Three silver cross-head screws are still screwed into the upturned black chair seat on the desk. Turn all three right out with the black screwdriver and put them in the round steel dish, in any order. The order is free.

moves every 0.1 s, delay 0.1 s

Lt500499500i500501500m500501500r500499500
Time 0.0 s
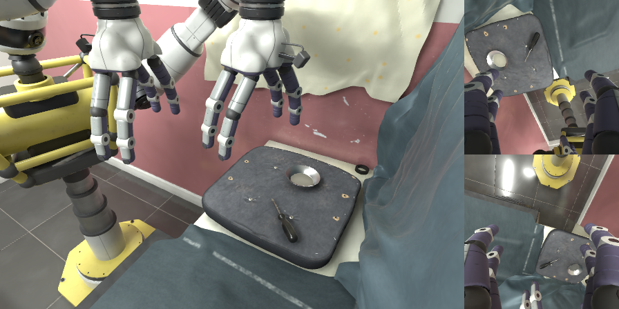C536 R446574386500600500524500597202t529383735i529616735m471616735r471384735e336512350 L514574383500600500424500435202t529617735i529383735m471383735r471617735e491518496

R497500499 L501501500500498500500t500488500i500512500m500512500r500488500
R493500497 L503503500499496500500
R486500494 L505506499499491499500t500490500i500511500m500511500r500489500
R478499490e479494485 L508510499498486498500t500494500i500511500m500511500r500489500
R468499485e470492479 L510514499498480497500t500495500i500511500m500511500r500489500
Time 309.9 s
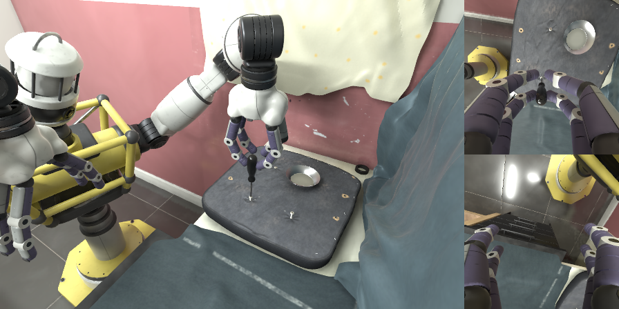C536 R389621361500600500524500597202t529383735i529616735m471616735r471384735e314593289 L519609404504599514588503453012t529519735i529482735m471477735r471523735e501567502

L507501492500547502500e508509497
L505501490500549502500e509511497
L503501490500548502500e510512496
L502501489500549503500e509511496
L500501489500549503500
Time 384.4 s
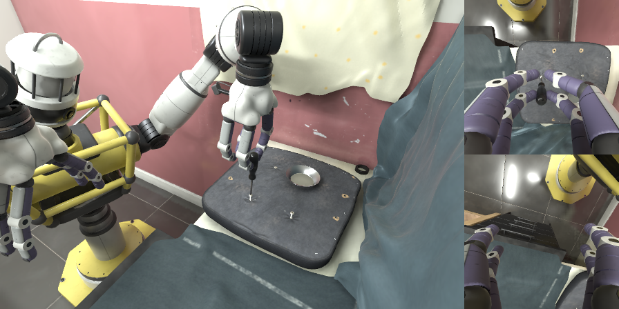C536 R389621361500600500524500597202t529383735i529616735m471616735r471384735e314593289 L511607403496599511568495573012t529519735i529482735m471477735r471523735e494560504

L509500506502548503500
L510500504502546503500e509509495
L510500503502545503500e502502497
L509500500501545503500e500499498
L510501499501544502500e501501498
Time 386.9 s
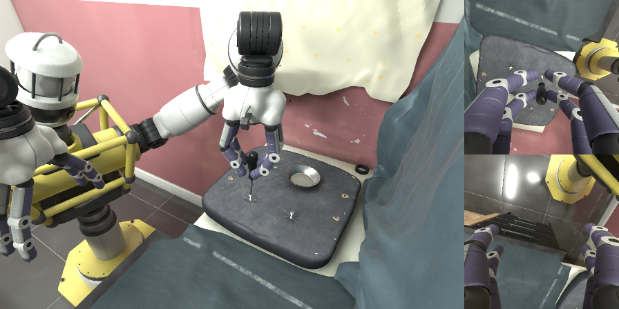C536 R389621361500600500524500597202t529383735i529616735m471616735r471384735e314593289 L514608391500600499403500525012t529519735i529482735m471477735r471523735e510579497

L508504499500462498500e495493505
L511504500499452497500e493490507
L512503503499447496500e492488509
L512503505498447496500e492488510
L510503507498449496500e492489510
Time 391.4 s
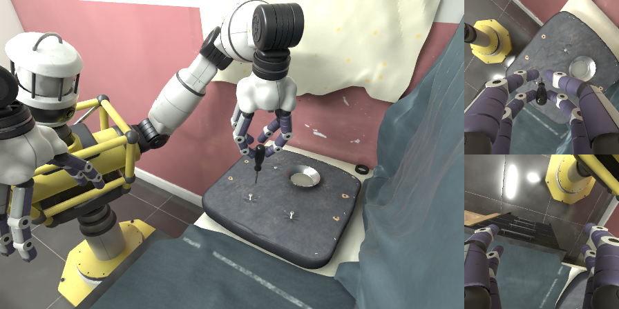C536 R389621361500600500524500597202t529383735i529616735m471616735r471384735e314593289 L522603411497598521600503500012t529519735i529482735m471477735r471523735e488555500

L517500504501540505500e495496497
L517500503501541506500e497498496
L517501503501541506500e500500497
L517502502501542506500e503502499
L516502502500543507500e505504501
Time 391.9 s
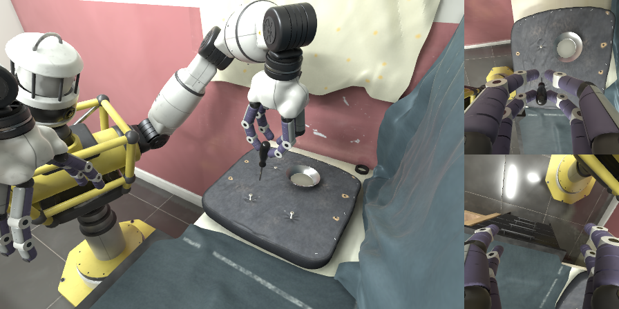C536 R390622361500600500524500597202t529383735i529616735m471616735r471384735e314593289 L531603413501597523575515435012t529519735i529482735m471477735r471523735e488555498

L516503503500545508500e508507504
L516504504499545508500e510509508
L515504506499545508500e512510511
L513504509498545509500e513511515
L512506510498546509500e513511517
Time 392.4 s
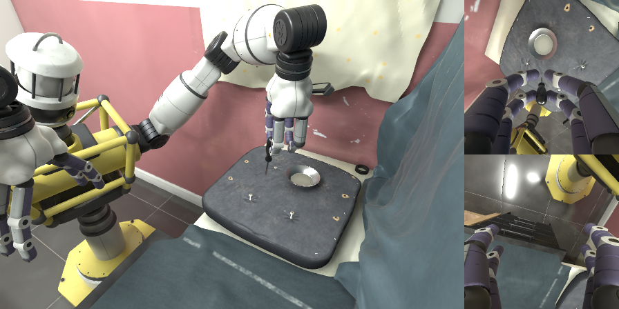C536 R389621361500600500524500597202t529383735i529616735m471616735r471384735e314593289 L539605415503598520496520402012t529519735i529482735m471477735r471523735e493559501

L511506511498545509500e512511516
L509504512498544510500e510509515
L507503513498544510500e508507514
L506504514498544510500e505505514
L505504514498543509500e503504513
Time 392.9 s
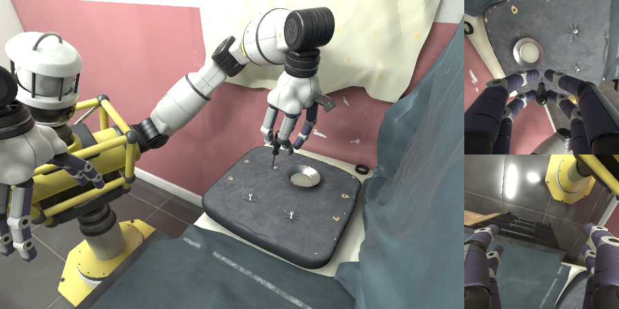C536 R390621361500600500524500597202t529383735i529616735m471616735r471384735e314593289 L544608422499599514415506448012t529519735i529482735m471477735r471523735e499565511

L504503515498542509500e501502512
L501503515499543510500e499500509
L499504514499542509500e497497508
L498505511499539509500e496497507
L498504507499528507500e498498503
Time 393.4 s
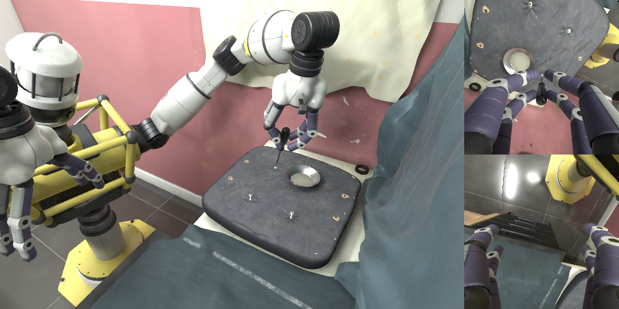C536 R390622361500600500524500597202t529383735i529616735m471616735r471384735e314593289 L545610429493599514402491517012t529519735i529482735m471477735r471523735e500566516

L498503503499518504500e499499501
L498501501500508502500
hold
hold
hold
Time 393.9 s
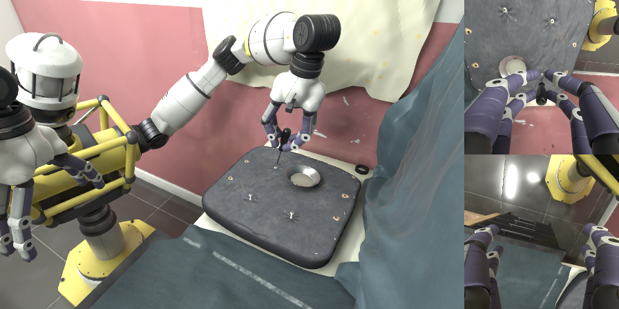C536 R389621361500600500524500597202t529383735i529616735m471616735r471384735e314593289 L544611430490598514409485540012t529519735i529482735m471477735r471523735e499565517

hold
hold
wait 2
L499500498
L497501496
L496502495
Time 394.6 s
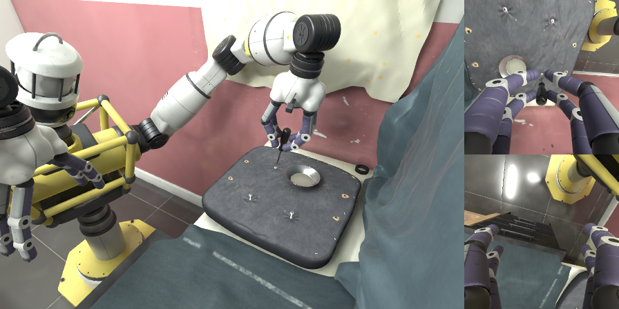C536 R390622361500600500524500597202t529383735i529616735m471616735r471384735e314593289 L543611430491598515409485540012t529519735i529482735m471477735r471523735e499565517

L497503496501499499500
L499503497e503503499
L499503499500500500500e505505501
hold
hold
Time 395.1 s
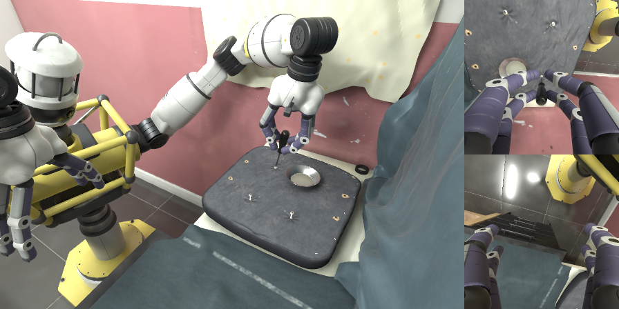C536 R390621361500600500524500597202t529383735i529616735m471616735r471384735e314593289 L542612428491598515409486539012t529519735i529482735m471477735r471523735e500566516

hold
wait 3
L500500500
L500501500
L500503500
L500503500
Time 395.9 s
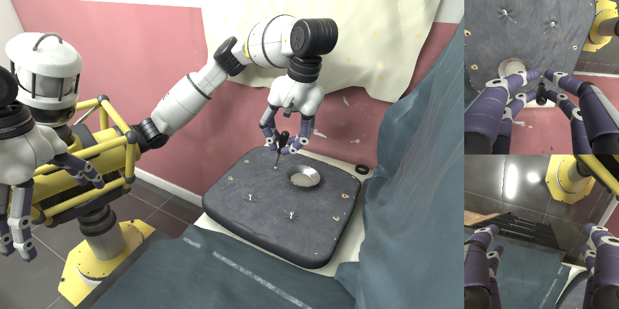C536 R390622361500600500524500597202t529383735i529616735m471616735r471384735e314593289 L542613428491598515409486539012t529519735i529482735m471477735r471523735e500566517

L500503500e504504501
L500502500
L501502500
L500501500
L500502500
L500500500
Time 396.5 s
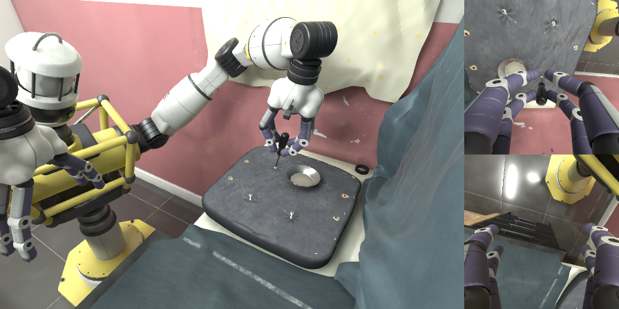C536 R389622361500600500524500597202t529383735i529616735m471616735r471384735e314593289 L542614428491598515409486539012t529519735i529482735m471477735r471523735e502568517

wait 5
L500501500
L500504501
L500507502500499500500e507508505
L500510502e509511506
L501512502e508511506
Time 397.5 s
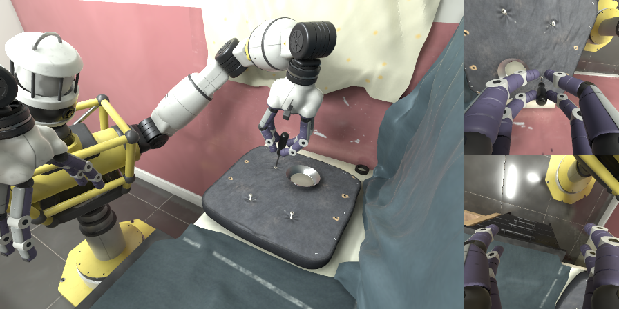C536 R389621361500600500524500597202t529383735i529616735m471616735r471384735e313593289 L542615428492598515409487538012t529519735i529482735m471477735r471523735e503569518

L501514502e506509506
L501515503
L501515502499498501500
L502515502499496500500r500451475
L503515502498492500500e508510510
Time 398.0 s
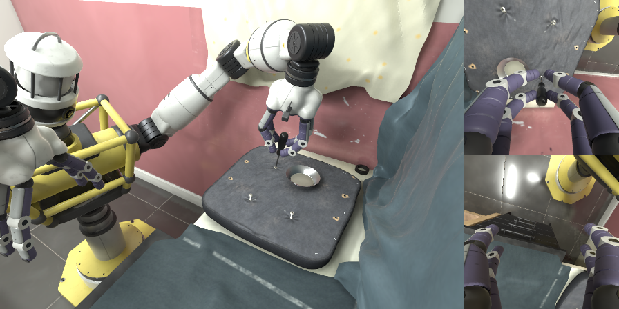C536 R389622361500600500524500597202t529383735i529616735m471616735r471384735e314593289 L542615429493598517408487538012t529519735i529482735m471478734r471523734e503570517

L504515502498489499500r500451476e508511511
L506515502498486499500m500548476e508511511
L506515502499483498500e506509511
L507515503499480497500r500452477e506509511
L506515502499479496500e508512512
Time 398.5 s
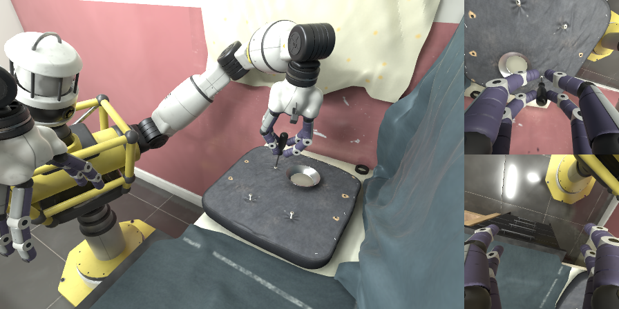C536 R389622361500600500524500597202t529383735i529616735m471616735r471384735e314593289 L543615428494598517402491518012t529519735i529482735m471478734r471523734e504571517

L507515502498479496500m500547477
L507515503499478496500r500452478
L508515504499478496500e506509512
L508515504498479495500e507510514
L508515505498478495500
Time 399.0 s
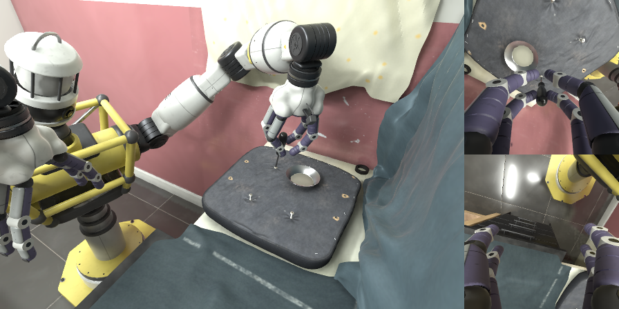C536 R389622361500600500524500597202t529383735i529616735m471616735r471384735e314593289 L546615428496598517403500476012t529519735i529482735m471478734r471523734e505572516

L507515505499478495500m500547478r500453479
L507515505499479495500e505507512
L506515505499481495500m500546478e506509513
L506515505499484495500e504507514
L505515504499487496500
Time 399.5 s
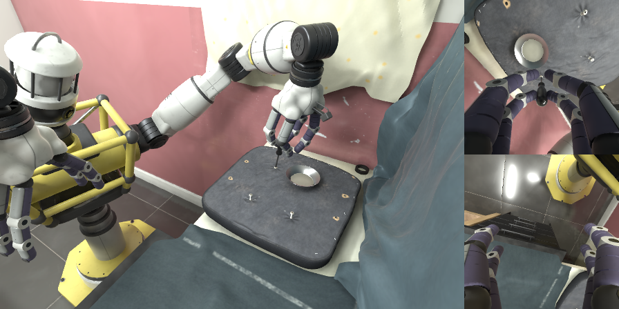C536 R389622361500600500524500597202t529383735i529616735m471616735r471384735e314593289 L548615429498598518416508446012t529519735i529482735m471478734r471523734e505572516

L504515504498492497500m500546479r500453480
L504515504498495497500
hold
L503515503499499498500r500453480
hold
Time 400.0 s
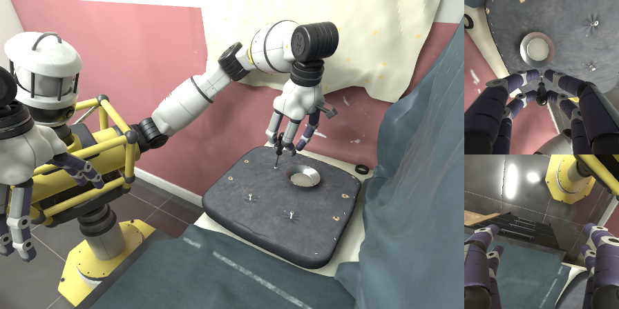C536 R389622361500600500524500597202t529383735i529616735m471616735r471384735e314593289 L549615430498598518425511434012t529519735i529482735m471478734r471524735e505572516

Lm500545480
hold
L503514503498498498500
L504509503499490496500
L506503504500478493500
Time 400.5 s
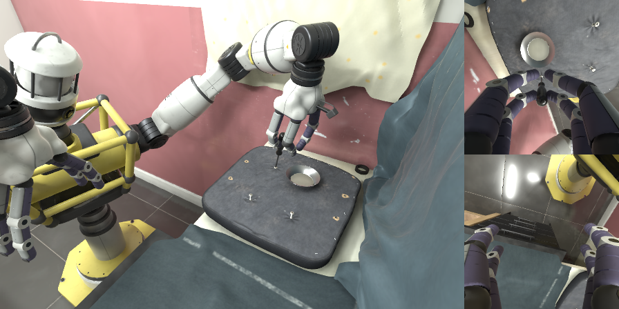C536 R389622361500600500524500597202t529383735i529616735m471616735r471384735e314593289 L549615430498598518428511432012t529519735i529482735m471478734r471524735e505572516

L507502507501464490500m500545480e490489507
L506502511502454487500e487486508
L504502512502450486500e488486507
L502502511502451487500m500546478r500454478e488487505
L499502512503451488500e487486503
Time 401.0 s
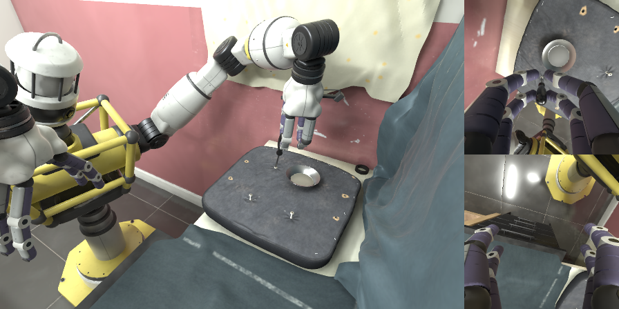C536 R389621361500600500524500597202t529383735i529616735m471616735r471384735e314593289 L552613435501597523506522403012t529519735i529482735m471477736r471523736e499565517

L498502512503451488500m500547478r500453477e486485501
L496502510503452488500m500547477
L494502509504454488500r500453476e491492500
L493503507504455489500e496496501
L492504505503456489500m500547476r500452475e499500504
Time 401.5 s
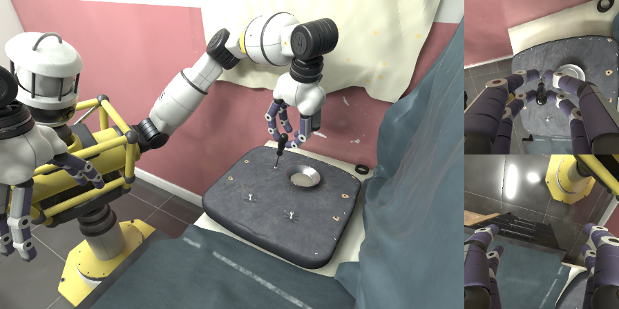C536 R389621361500600500524500597202t529383735i529616735m471616735r471384735e314593289 L549612440498596528584517448012t529519735i529482735m471477736r471523736e493559516

L493505504502468491500m500548476e500500505
L497506502501484496500m500548476
L500506501m500548476r500451475
L501506501501500500500r500451474
Lm500548475
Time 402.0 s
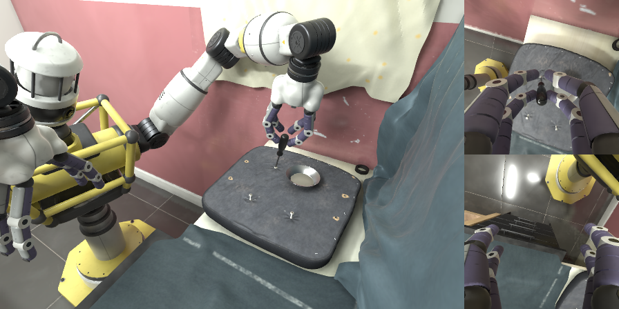C536 R389621361500600500524500597202t529383735i529616735m471616735r471384735e314593289 L547612441497596527596510475012t529519735i529482735m471477736r471523736e493559518

Lr500451473
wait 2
L499508502502492497500m500548475
L498509502502487496500e500501501
L498508502502491497500m500548475e502502501
L501509502
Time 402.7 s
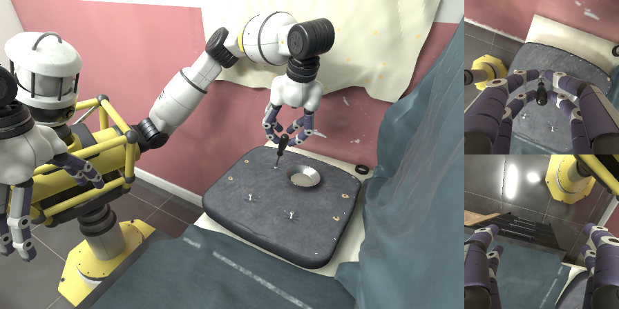C536 R389621361500600500524500597202t529383735i529616735m471616735r471384735e314593289 L546612441497596528598508484012t529519735i529482735m471478735r471523736e493559518

hold
hold
hold
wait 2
R500497501 L501510502
R500492501e497490502 Le502497500
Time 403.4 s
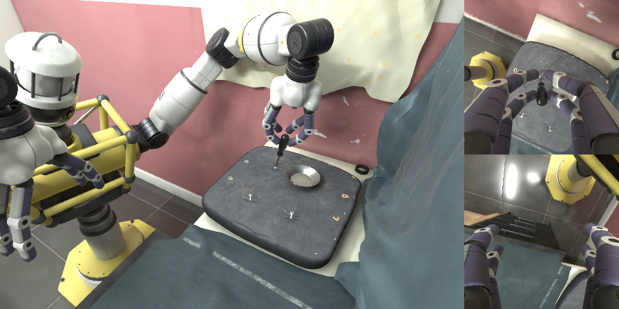C536 R389621361500600500524500597202t529383735i529616735m471616735r471384735e314593289 L546612441497596527599507486012t529519735i529482735m471478735r471524735e493559518

R500487501e495485503 Le503492502
R500485501e496483503 Le504489503
R501486500e497485503 L501509502e504490503
R502489499e497488502 Lm500547476e503492502
R501492499e498491501 L501508502e503494501
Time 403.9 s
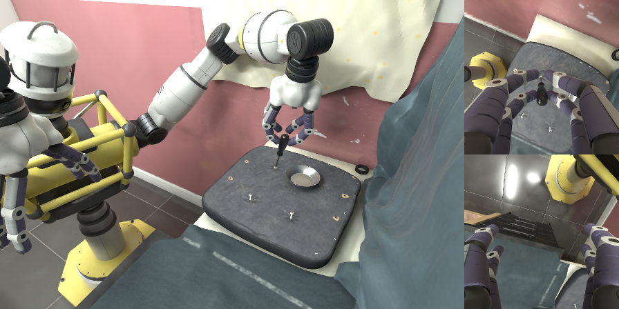C536 R389614361500600500524500597202t529383735i529616735m471616735r471384735e312585291 L546612441497596528599507486012t529519735i529482735m471479734r471524735e494554520

R501496499 L501508502
R501500499
hold
R501500500
hold
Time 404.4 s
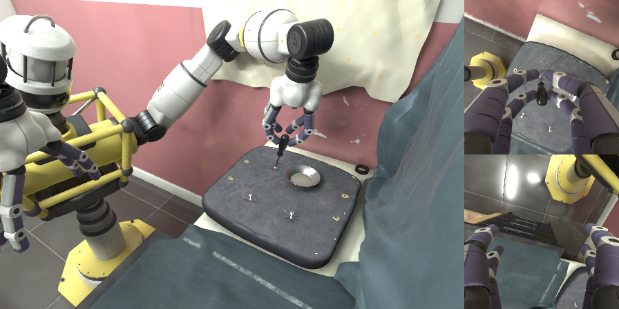C536 R389613360500600500524500597202t529383735i529616735m471616735r471384735e312584291 L546612441497596528599507486012t529519735i529482735m471479734r471524735e494553520

Lm500547477
L501508502502499500500
L498506501502492498500m500546477e505505501
L494504500501482496500e510510505
L492504500502472493500e509510505
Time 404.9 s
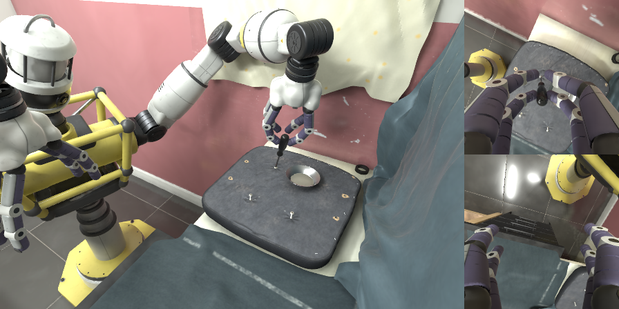C536 R389613361500600500524500597202t529383735i529616735m471616735r471384735e312584291 L545612441497596527600505495012t529519735i529482735m471478735r471524735e495554521

L491504500502466492500
L490504498502462491500
L491504496503459491500
L491505495502456490500e491490494
L493506493502455490500e496496496
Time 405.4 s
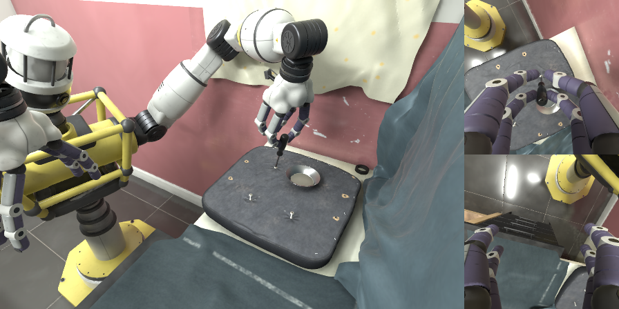C536 R389613361500600500524500597202t529383735i529616735m471616735r471384735e312583291 L540612439495596527575486565012t529519735i529482735m471478735r471524735e493551521

L494506492502454489500e500499496
L496506490502454490500e501501495
L496506490502456490500e502502496
L499506492501464492500e507507499
L500505495500474494500e512512501
